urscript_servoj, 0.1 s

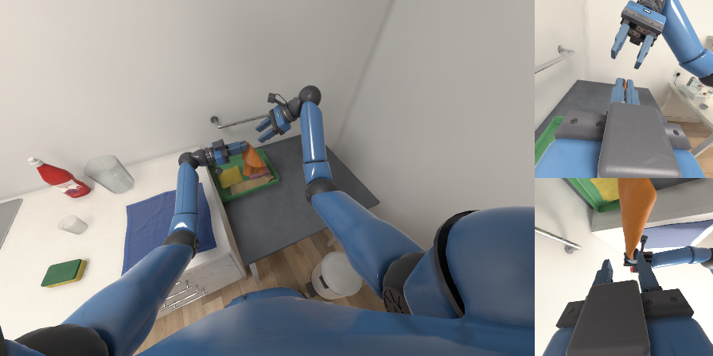R joints 4 48 80 52 -110 109, 675 -88 1143, 13 73 -67, -98 0 -19, 45. L joints -1 33 70 92 -78 -78, 664 -16 1104, 17 -98 7, -99 -17 0, 6. Torso joints 677. Base. Head -10 52. Camera 104 -13 1596, 60 -11 -79, -17 -98 0
servoj([0.0637, 0.8356, 1.4003, 0.9102, -1.9221, 1.8981]) # right
rq_move(134) # right
servoj([-0.0230, 0.5717, 1.2174, 1.5993, -1.3649, -1.3663]) # left
rq_move(238) # left
set_torso([0.677])
set_base([0.000, 0.000, 0.0000])
set_head([-0.1758, 0.9092])

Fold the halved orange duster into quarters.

servoj([0.0731, 0.8386, 1.3960, 0.9142, -1.9270, 1.8923]) # right
servoj([-0.0235, 0.5715, 1.2225, 1.5936, -1.3627, -1.3244]) # left
rq_move(255) # left
